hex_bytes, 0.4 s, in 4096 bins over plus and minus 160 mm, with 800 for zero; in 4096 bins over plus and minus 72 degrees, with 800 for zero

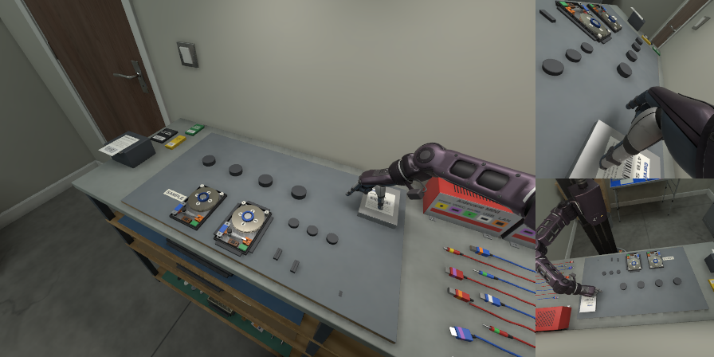R 276 473 423, 0 100 0, -83 0 56, 56, tips 13 -7 104, 13 85 105, 5 37 62, -8 34 56, -18 33 50. Base. Camera 1369, 0 68 73, 100 0 0

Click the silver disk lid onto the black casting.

5ED6008437FD80075E500800800800800800800800800800800800800800800800800800800
